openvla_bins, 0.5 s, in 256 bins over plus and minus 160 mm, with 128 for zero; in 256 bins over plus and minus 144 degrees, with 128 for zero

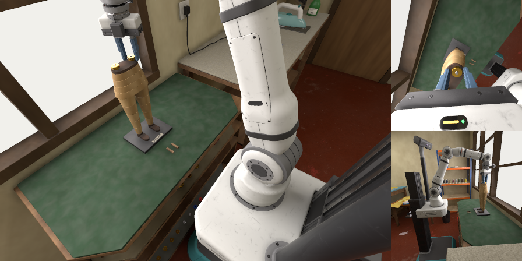R -219 -251 639, 2 66 75, 100 3 -6, 33. Base. Camera 1443, -2 -66 -75

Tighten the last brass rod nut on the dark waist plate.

128 128 128 128 120 119 32 128 128 128
